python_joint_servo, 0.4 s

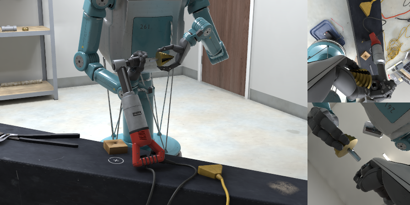R joints -2 10 -22 95 13 78 -30, 432 -170 808, 92 -8 37, -36 11 92, 0, tips 15 52 118, 22 54 124, 5 39 117. L joints 38 15 -40 122 65 -88 150, 384 -71 792, -14 -99 -7, 8 -9 99, 53, tips 15 -13 124, 21 -82 125, 5 -81 126. Torso joints 142. Camera 1962 -900 1101, -86 43 -27, 45 89 0
right.servo_j([-0.042, 0.170, -0.375, 1.659, 0.234, 1.354, -0.528])
right.gripper.move(0.000)
right.move_thumb(0.015, 0.052, 0.118)
right.move_index(0.022, 0.054, 0.124)
right.move_middle(0.005, 0.039, 0.117)
left.servo_j([0.669, 0.267, -0.695, 2.130, 1.136, -1.538, 2.615])
left.gripper.move(0.053)
left.move_thumb(0.015, -0.013, 0.124)
left.move_index(0.021, -0.082, 0.125)
left.move_middle(0.005, -0.081, 0.126)
torso.move(0.142)

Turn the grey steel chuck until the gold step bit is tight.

right.servo_j([-0.050, 0.171, -0.375, 1.675, 0.228, 1.325, -0.542])
right.move_thumb(0.024, 0.088, 0.090)
right.move_index(0.019, 0.022, 0.103)
right.move_middle(0.005, 0.035, 0.115)
left.servo_j([0.685, 0.249, -0.707, 2.118, 1.127, -1.546, 2.631])
left.gripper.move(0.037)
left.move_thumb(0.020, -0.063, 0.105)
left.move_index(0.020, -0.046, 0.115)
left.move_middle(0.005, -0.061, 0.120)
